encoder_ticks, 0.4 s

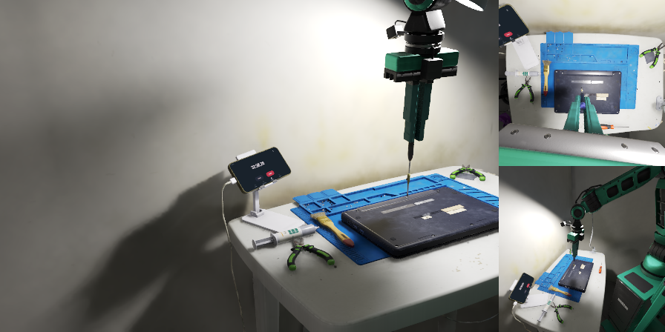R joints -78 19 -21 105 -7 51 -153, 536 440 203, 7 7 -99, 61 -79 -1, 9. Camera -418 359 460, 86 41 -31, 41 -91 -8
1166,2270,1814,3240,1964,2625,303,9

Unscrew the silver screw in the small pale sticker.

1168,2299,1868,3218,2044,2503,635,0
